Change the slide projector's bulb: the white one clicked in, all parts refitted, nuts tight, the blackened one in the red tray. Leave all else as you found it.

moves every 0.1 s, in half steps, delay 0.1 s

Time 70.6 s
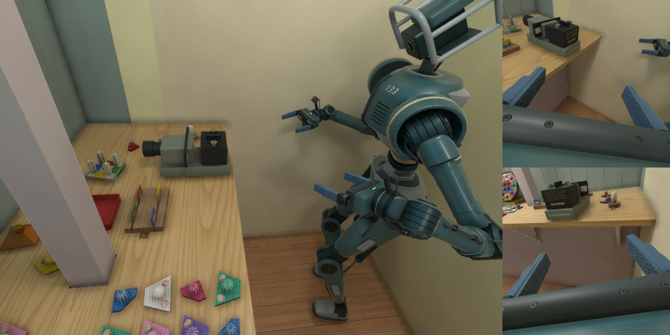C537 R555637522410512458457492590110e677646537 L559607382445526579583509555110e656626353

hold
B500502500
B501506502
B502512504
B503518505
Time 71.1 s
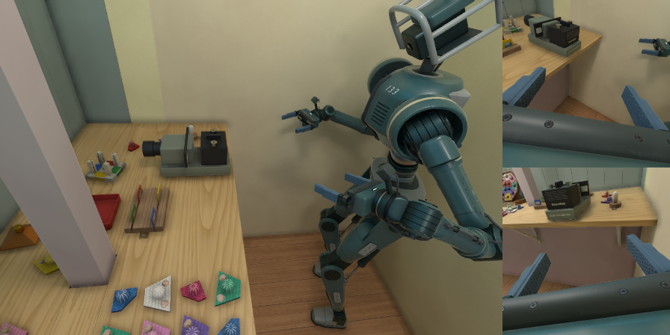C537 R553637520410512457456492590110e675646535 L559607380444526579583509555110e656626351

B504523506
B505528508
B506531509
B506534510
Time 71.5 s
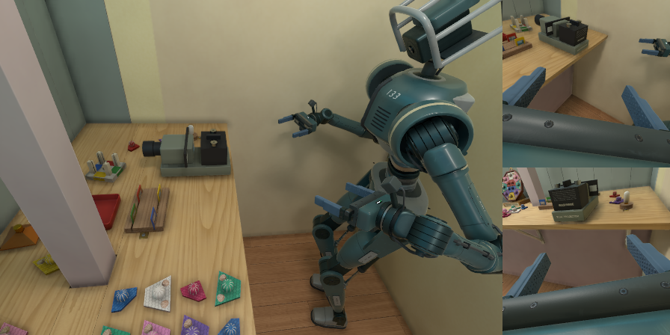C537 R547637507411512455454492589110e669646525 L556607367443526578582509557110e653626340

B506535510
B506535510
B506534510
B505533510
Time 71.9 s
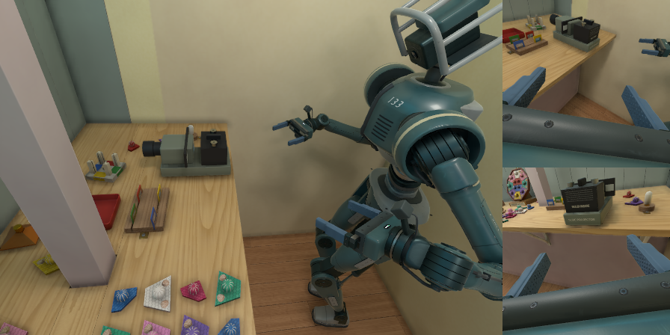C537 R540637489413512453452492587110e661646511 L553607349440526576580509560110e651626326

B505530509
B505526507
B504522506
B503517505
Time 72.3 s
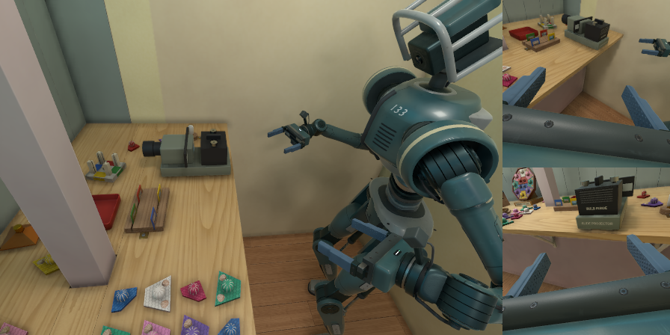C537 R535637475414512451450492586110e655646500 L551607336439526575578509562110e650626315

B502511503
hold
hold
hold
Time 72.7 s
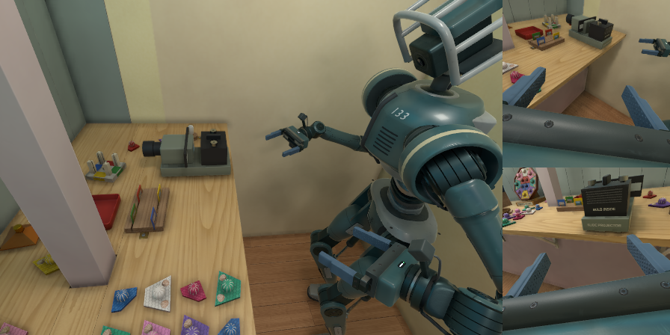C537 R533637472414512450449492586110e654646497 L550607333438526574578509562110e649626312

hold
hold
hold
R499498497500498500500
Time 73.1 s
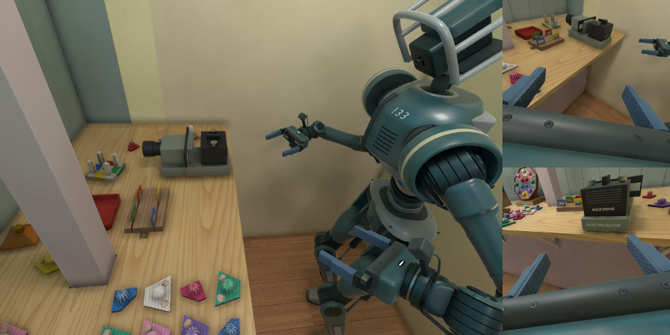C537 R533637472414512450449492586110e654646498 L550607333438526574578509562110e649626312

R495496490500496500500
R491494481497494501500
R489492474497490501500
R487488467497486501500
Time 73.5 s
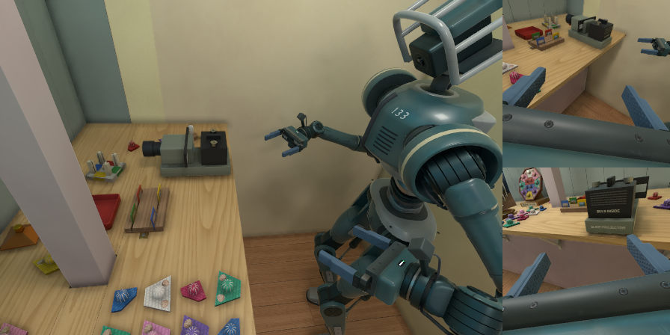C537 R532636468417511446445493583110e650647498 L550607333438526574578509562110e649626312

R484486457498482499500
R482482450500478500500
R484480445501476503500
R485478439502474501500
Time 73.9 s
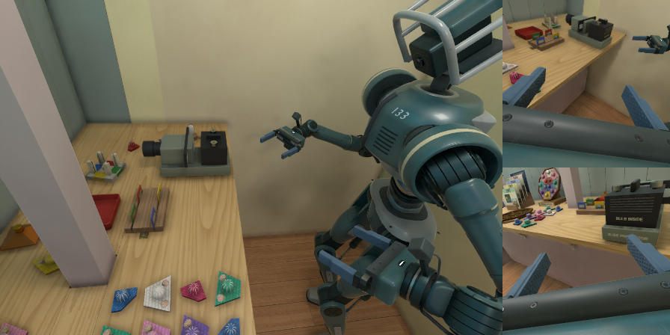C537 R528633458426510433433493574110e640648501 L550607333438526574578509562110e649626312

R487478435502472501500
R489478434504470499500
R494478433509466499500e423492520
R497478434513464500500e417484525
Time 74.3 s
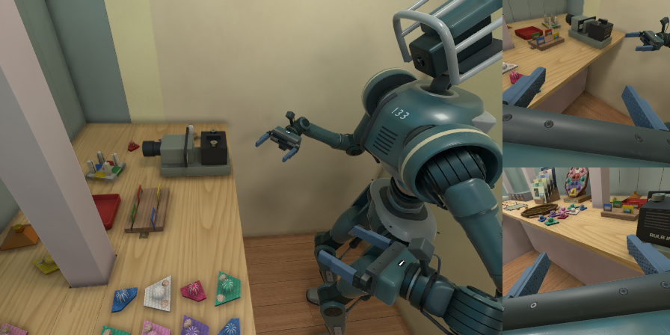C537 R526628443443513419418491556110e624648504 L550607333438526574578509562110e649626312

R501482437515466498500e415480524
R503486442520466498500e415474524
R505490449524466497500e413466523
R507494458526468498500e416458522
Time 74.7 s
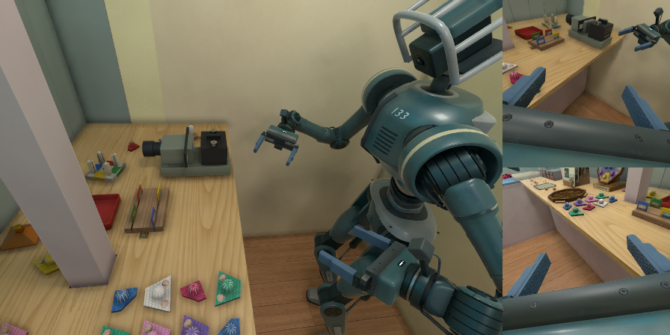C537 R526625431466526410406486531110e605642509 L550607333438526574578509562110e649626312

R508498469528470496500e418452523
R506502481533472496500e420444521
R504504495537474495500e424436522
R500506506539478495500e431430520
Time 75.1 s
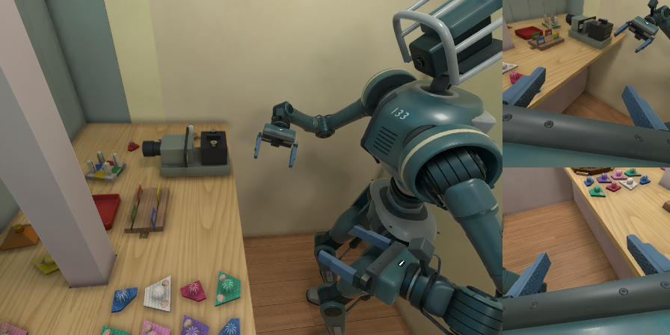C537 R528625426487549414401485506110e588630514 L550607333438526574578509562110e649626312

R497506518541482496500e437426520
R493504529543488497500e443424520
R489500541543492497500e450422518
R486496550544494495500e457418516
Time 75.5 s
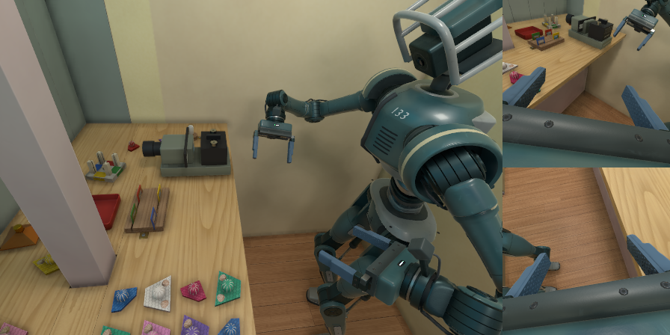C537 R526626432497574432401489491110e576614518 L550607333438526574578509562110e649626312

R484490558541498496500e464418514
R483486562541502496500e472420514
R482482566539504495500e479424512
R483476568537506497500e486424512
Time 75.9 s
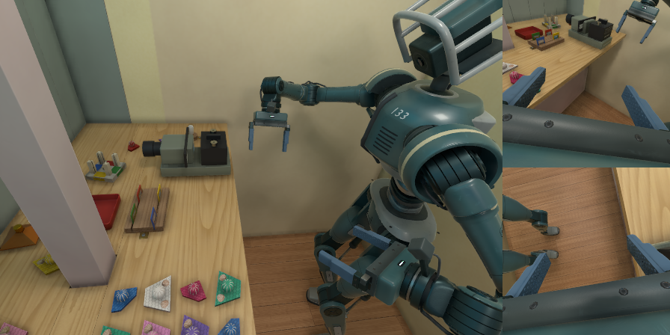C537 R523624445500591458401495489110e569596521 L550607333438526574578509562110e649626312

R485472569534508498500e492428512
R486468567532510499500e495434509
R489466563528510498500e500442508
R492466560526512498500e502446507 Le500500500
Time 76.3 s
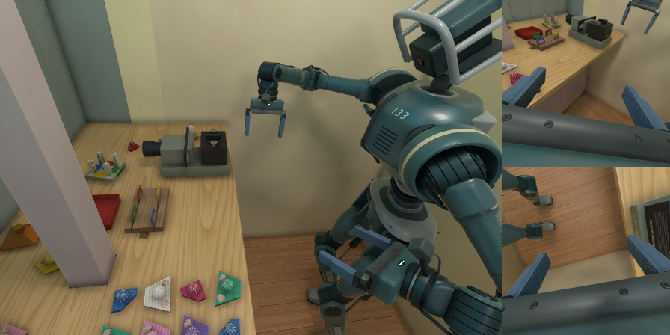C537 R520617460500598480400499495110e568582523 L550607333438526574578509562110e649626312

R494468555521512498500e505450506 Le498500499
R494470546519510500500e503458503
R496472539515508498500e505466504
R498478533513508500500e505474504
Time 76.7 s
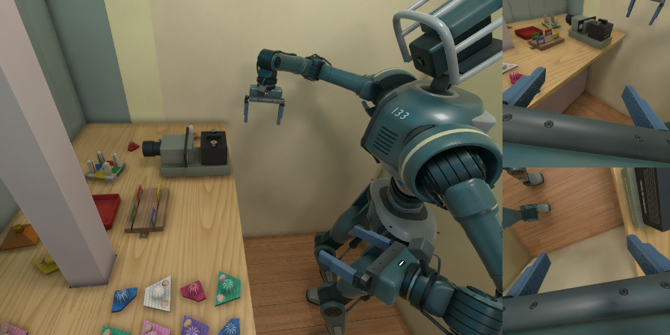C537 R518611470500600494400500503110e569573525 L550607333438526574578509562110e649626312

R499482525510506501500e505480504
R501488517506504500500e502486501
R499494510504502499500e502492501
R499498504
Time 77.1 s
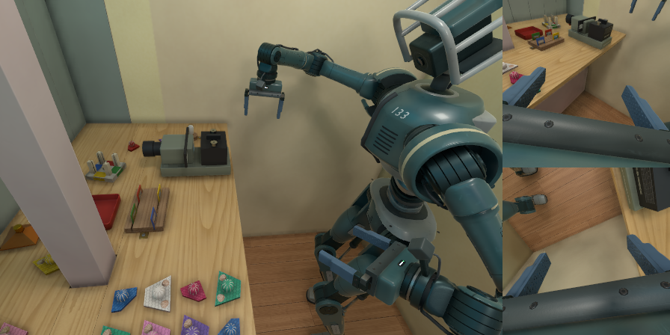C537 R518608474500600500400500506110e570569525 L550607333438526574578509562110e649626312

hold
hold
hold
B503502500
B510507500
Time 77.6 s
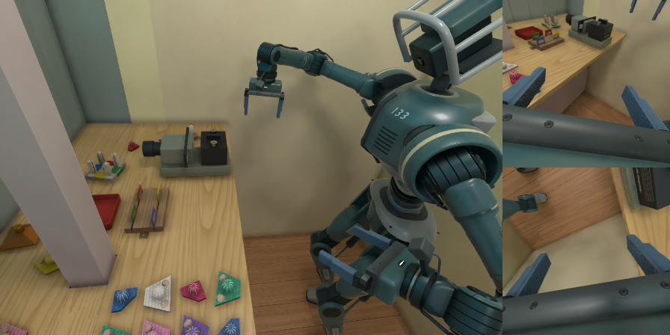C537 R518608474500600500400500506110e570569525 L550607333438526574578509562110e649626312

B519515500
B527523500
R497502497 B534528500
B539531500
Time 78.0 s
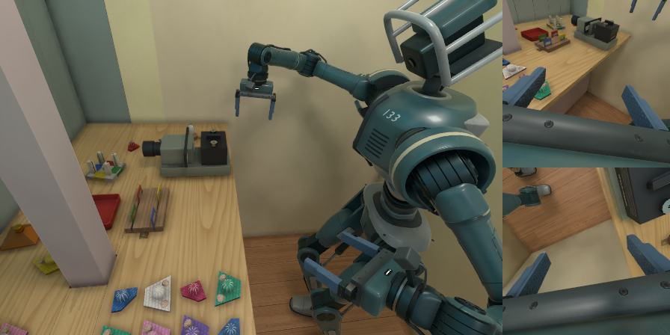C537 R506608467500600500400500506110e558569517 L538607325438526574578509562110e637626305

B540532501
B539531501
B536529500
B530524500
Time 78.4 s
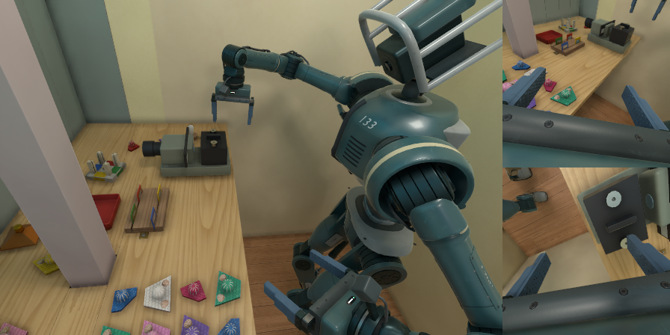C537 R487608455500600500400500506110e539569506 L519607314438526574578509562110e618626294

B522518500
B513511500
hold
hold
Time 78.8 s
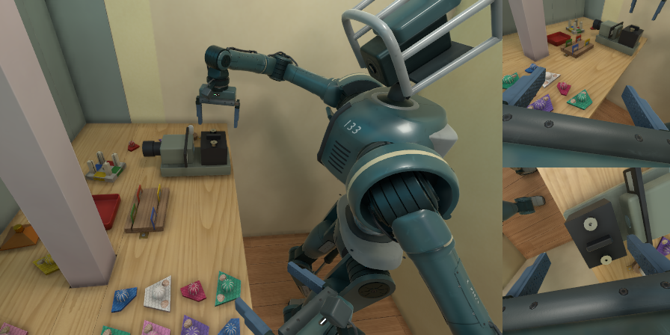C537 R479608451500600500400500506110e531569501 L512607309438526574578509562110e611626289

hold
hold
hold
hold
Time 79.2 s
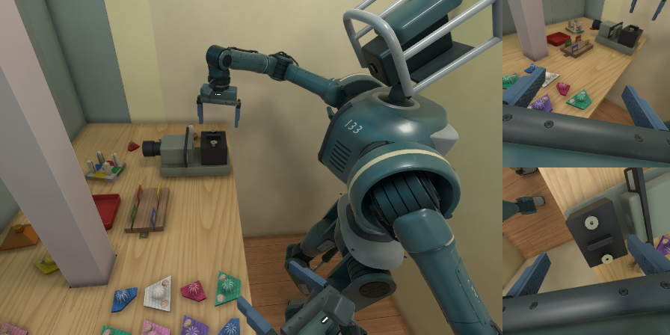C537 R480608451500600500400500506110e532569502 L512607310438526574578509562110e611626289

hold
R497504510500506500460
R493510517500514500460
R488514524500524500460
R487514527500530500460
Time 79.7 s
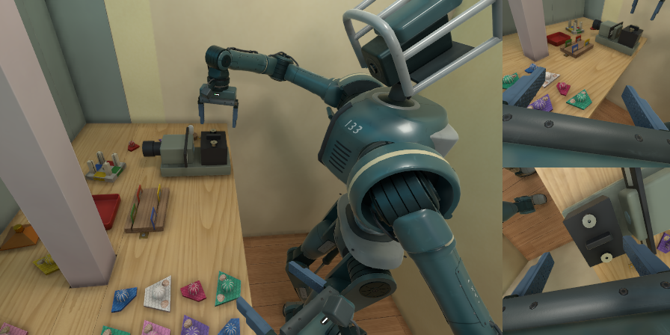C537 R479609454500600500401500513091e532570503 L512607310438526574578509562110e611626289

R489514528497534501460
R490512526499536502460
R490510524500536500465
R490512524500534500500
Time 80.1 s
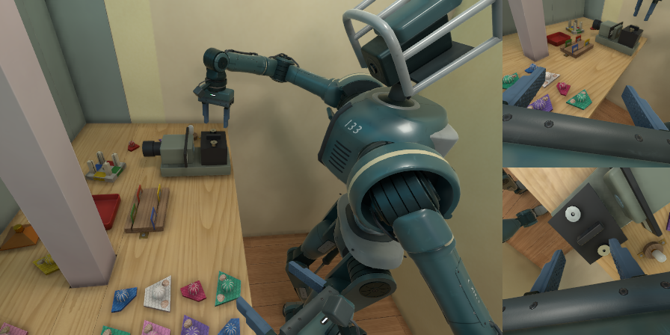C537 R476612459500600500408500538055e534572504 L512607310438526574578509562110e611626289

R488514526500534500500
R487514527500534500500
R490514524500526500500
R492510520499518502500
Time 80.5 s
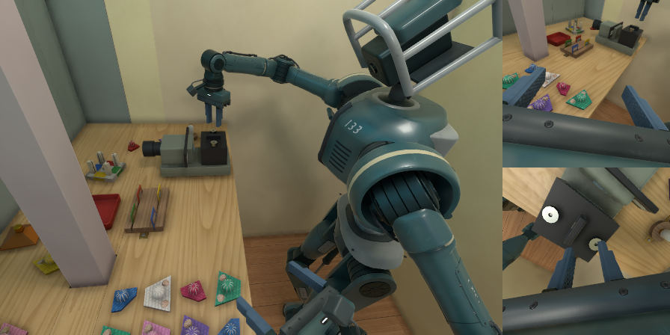C537 R474615465500600500420500560033e535573505 L512607310438526574578509562110e611626289

R495506511
R499502504500502500500
hold
hold
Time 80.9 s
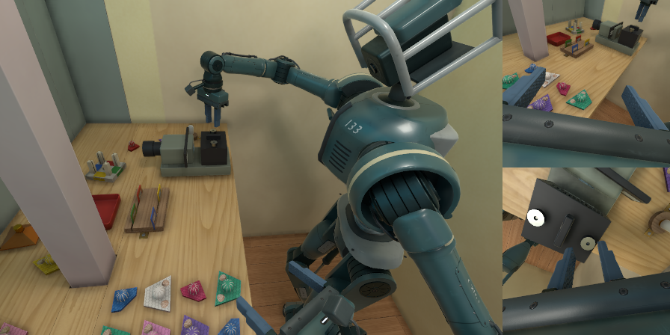C537 R473616467500600500424500565033e535574506 L512607310438526574578509562110e611626289

R499510502
R501522504
R501536504e506510506
R501542504e506512506
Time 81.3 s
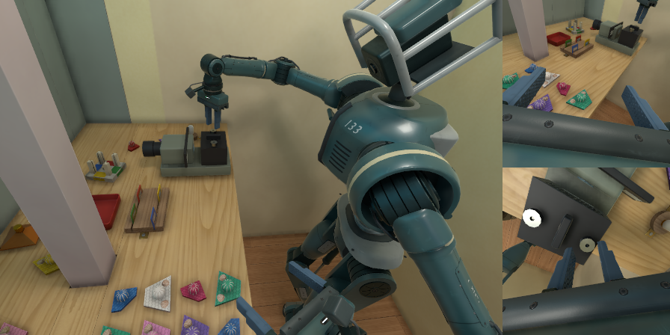C537 R473621468500600500424500565033e536575507 L512607310438526574578509562110e611626289

R501534503e503510503
R499524502
hold
R500502500
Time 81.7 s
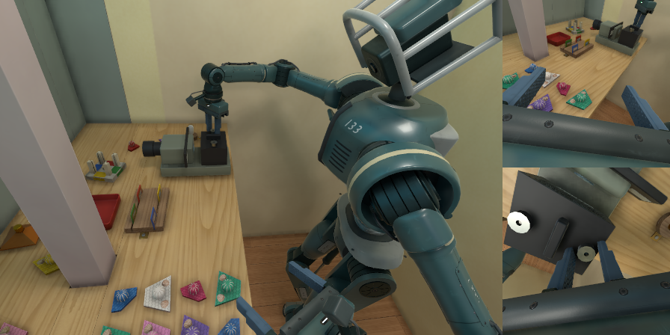C537 R473626468500600500424500565033e536577507 L512607310438526574578509562110e611626289

R501500498500500500482
hold
R500500500
hold
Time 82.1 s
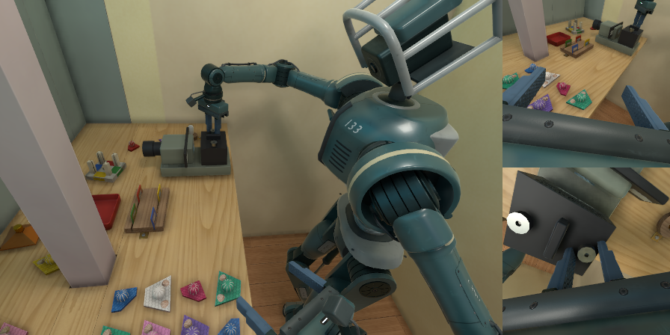C537 R473626468500600500424500565033e536577507 L512607310438526574578509562110e611626289

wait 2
R500500500
hold
R500500500500498500500
R500500500500490500500
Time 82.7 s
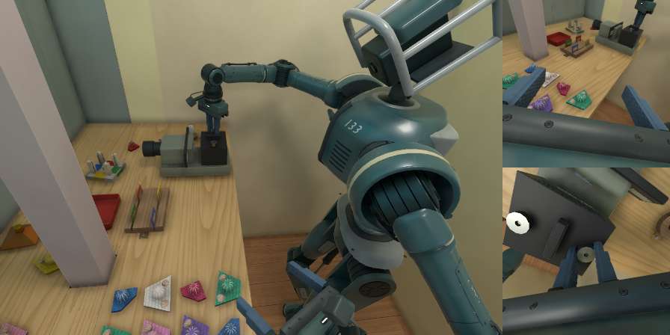C537 R473626468500600500424500565023e536577507 L512607310438526574578509562110e611626289

R500500500500478500500
R500500500500454500500
R500500500500438500500
R500500500500456500500
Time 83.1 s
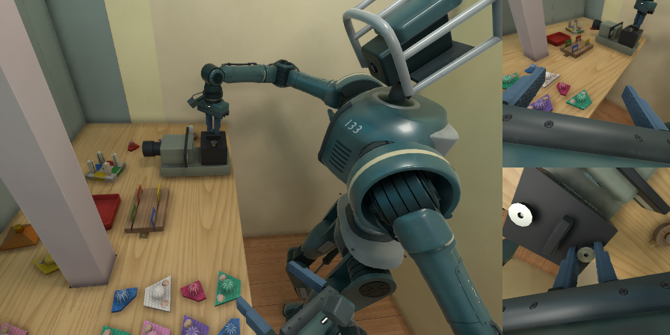C537 R473626468500600500410500544023e537577507 L512607310438526574578509562110e611626289

hold
R500500500500498500500
hold
R500500500500492500500
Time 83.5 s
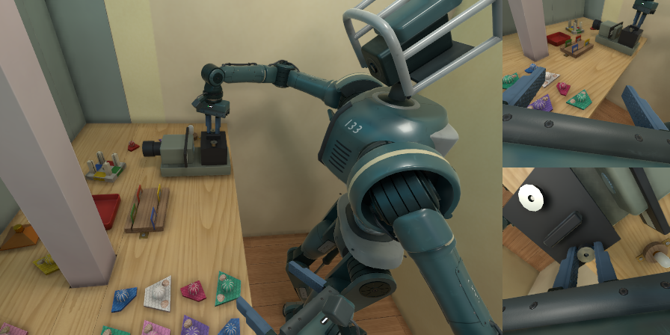C537 R473626468500600500405500532023e537577507 L512607310438526574578509562110e611626289

R500500500501454498500
R500498500503412499500e497496501
R500498500503394499500
R500498500501390498500
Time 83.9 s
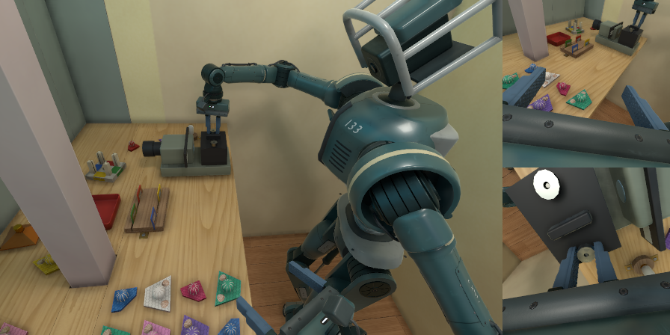C537 R473626468499600500401499488023e537577507 L512607310438526574578509562110e611626289

R500496500501388496500e498496499
R500496500503388497500
R500496500503390497500
R500496500503390499500
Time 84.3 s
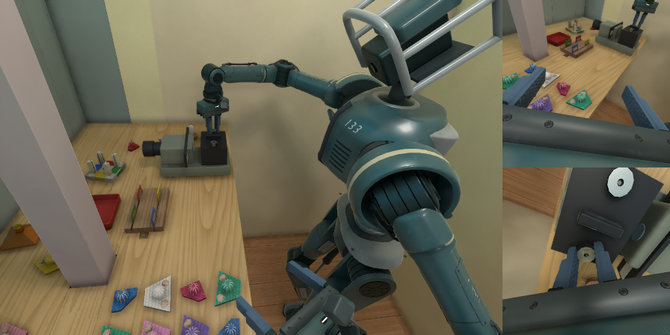C537 R473626468499600500442499419023e537577507 L512607310438526574578509562110e611626289

R500496500503388499500e498494499
R500496500503388497500
R500496500503390497500
R500498500503390499500
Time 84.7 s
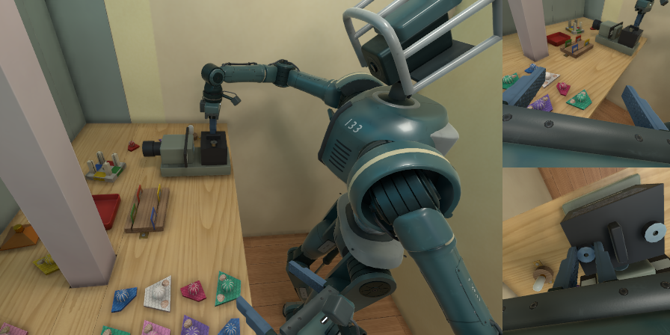C537 R473626468500600499521499402023e536577507 L512607310438526574578509562110e611626290

R500498500503388499500e499494502
R500496500503388499500
R500496500503388499500
R500496500503388499500
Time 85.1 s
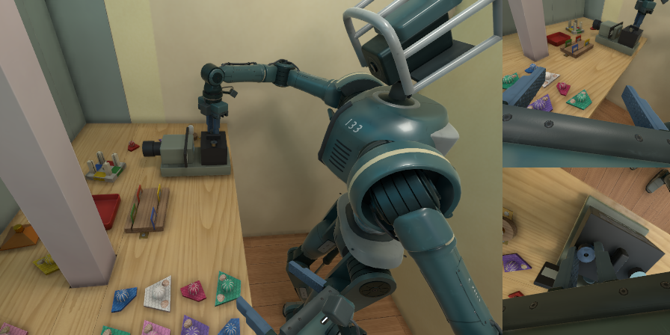C537 R473626468500600500587500450023e536577507 L512607310438526574578509562110e611626290

R500496500503390499500e499496502
R500498500501390498500
R500498500501388498500
R500496500501388498500
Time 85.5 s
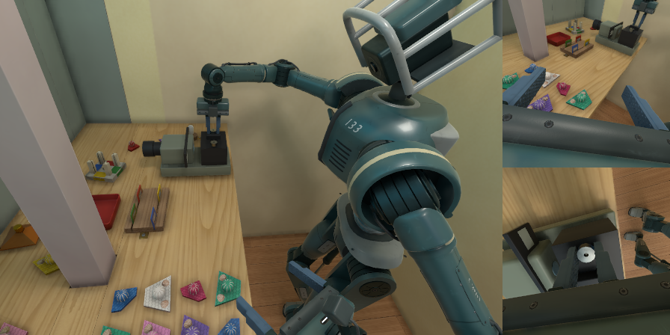C537 R473626468500600500595500531023e537577507 L512607310438526574578509562110e611626290

R500496500503390499500e498492499 Le501500498
R500496500503390499500
R500496500503388497500
R500496500503388497500
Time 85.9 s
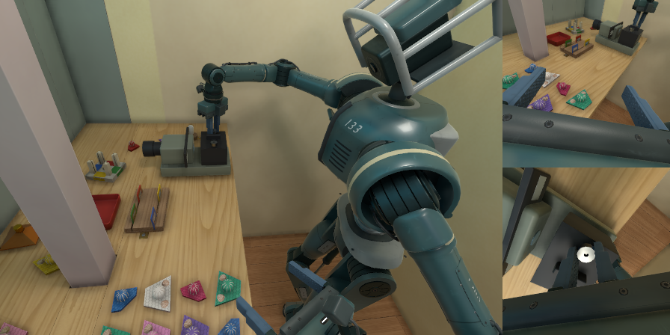C537 R473626468499600499541501591023e537577507 L512607310438526574578509562110e611626289

R500496500503390499500
R500496500503398499500e500492500 Le501500498
R500496500503434499500
hold
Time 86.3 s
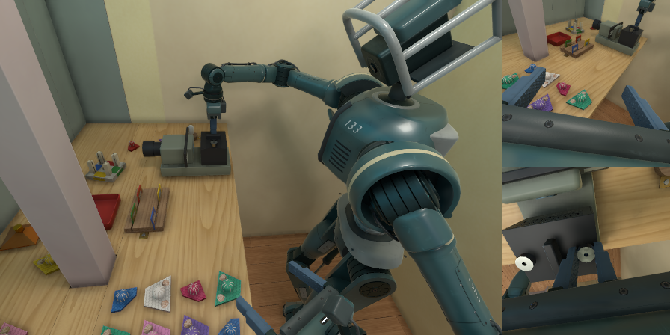C537 R473626468500600499467501594023e537576507 L512607310438526574578509562110e611626289

R500496500502496501500
hold
R500500500500500500500
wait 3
R500498500500498500511
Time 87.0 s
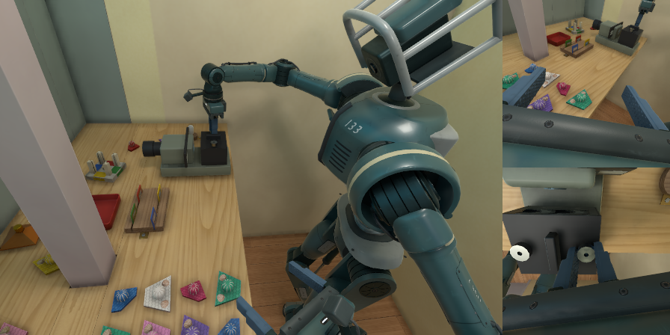C537 R473626468500600499462501593023e537576507 L512607310438526574578509562110e611626289

R500496500502504501500
R502498501502544501500
R502500501499586502500
R500502500499606502500
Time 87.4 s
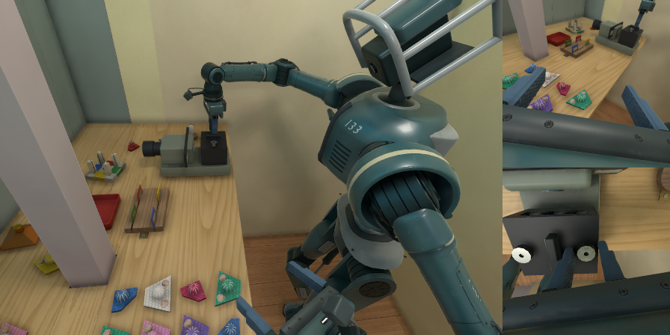C537 R473625468500600500483500599034e537576507 L512607310438526574578509562110e611626289

R500500500499610502500e499496497
R500500500499612502500
R500500500497610501500
R500502500497610501500e499500497
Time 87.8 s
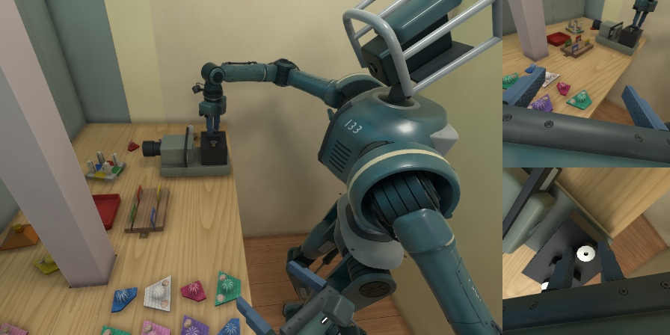C537 R473625468500600500561500579034e537577507 L512607310438526574578509562110e611626289

R500500500499610502500
R500498500499610502500
R500500500499610502500e502500501
R500502500499612502500
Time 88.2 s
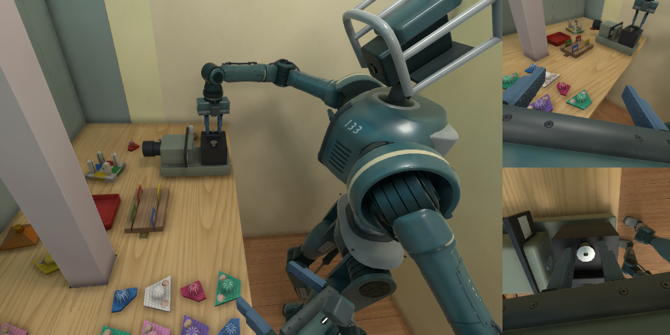C537 R473625468500600500600500509034e537577507 L512607310438526574578509562110e611626289

R500500500499612502500
R500500500497610501500e499500502
R500500500497610501500
R500500500499610502500
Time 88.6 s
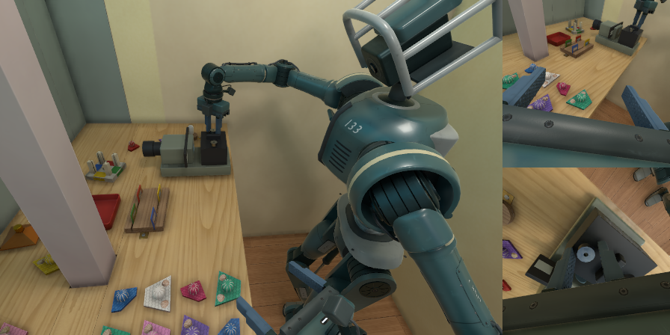C537 R473626468500600500574500432034e537577507 L512607310438526574578509562110e612625289

R500502500500610500500e498498499
R500502500497610501500
R500500500499610502500
R500500500499610502500e498498499
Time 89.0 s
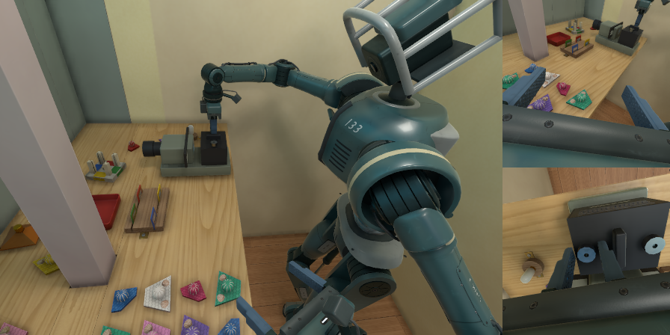C537 R473626468500600500500500400034e537577507 L512607310438526574578509562110e612625289

R500500500499610502500
R500500500499610502500
R500500500497610501500e499500502
R500500500497610501500
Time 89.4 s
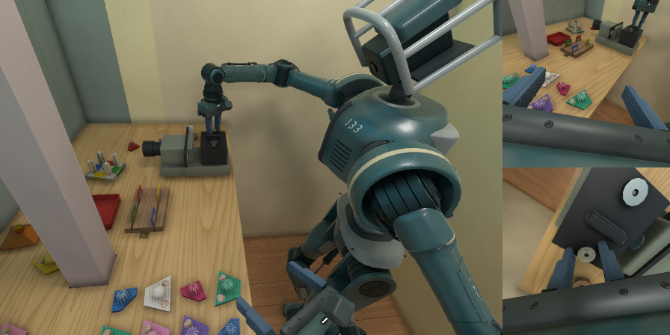C537 R473626468500600500426500432034e536577507 L512607310438526574578509562110e612625289

R500500500499610502500
R500500500499610502500e499498502
R500502500499610502500
R500500500499612502500
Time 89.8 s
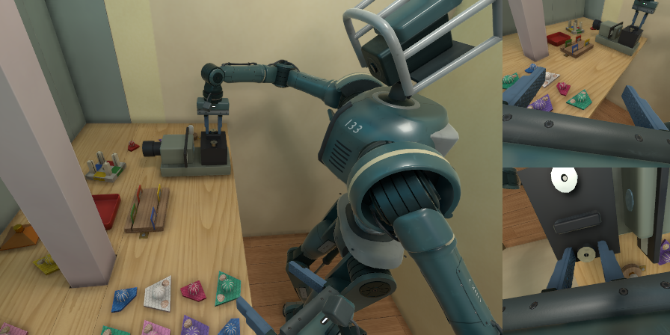C537 R473626468500600500400500508034e537577507 L512607310438526574578509562110e611625289

R500500500499604502481
R500500500500566500500e499496502
R500500500500518500500
R500498500500460500500
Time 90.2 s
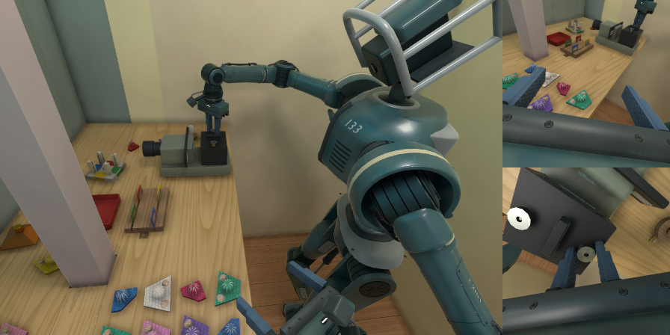C537 R473626468500600500423500563023e536577507 L512607310438526574578509562110e611625289

R500498500500414500500
R500498500501392498492
R500496500501390498500e499496502
R500496500501390498500
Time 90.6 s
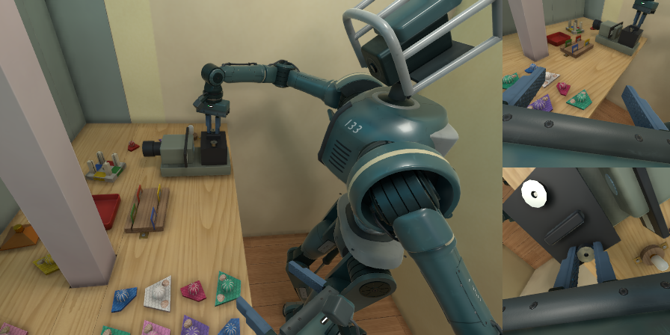C537 R473626468499600500400499506022e537577507 L512607310438526574578509562110e611625289

R500496500503390497500
R502496501503390497500
R502496501503390497500e496494499
R502496501503388497500
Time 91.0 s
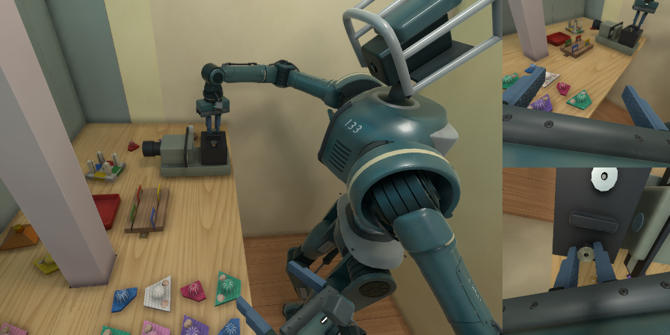C537 R473626468499600499428499431022e537577507 L512607310438526574578509562110e611625289

R502496501503390497500
R502496501503390497500
R502496501503390499500e496494499
R502496501503390499500
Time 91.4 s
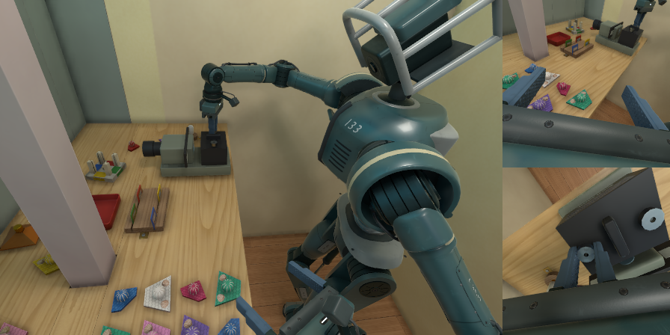C537 R473626468500600499503499400022e537577507 L512607310438526574578509562110e612625289

R502496501504390499500
R502496501504388499500
R502496501504388499500e498494499
R502496501503390499500
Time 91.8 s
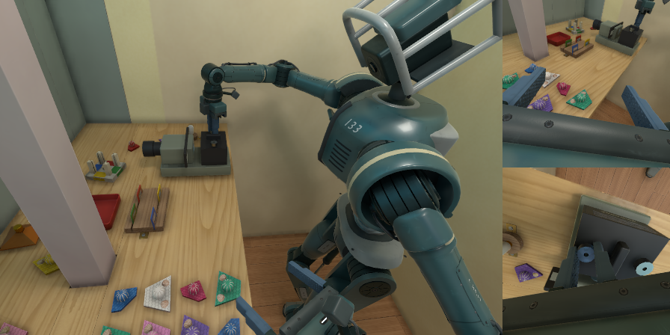C537 R473626468500600499576499435022e537577507 L512607310438526574578509562110e612625289

R502496501503390499500
R501496503503390499500
R501496503503390499500e498492499 Le501500498
R501496503503390499500
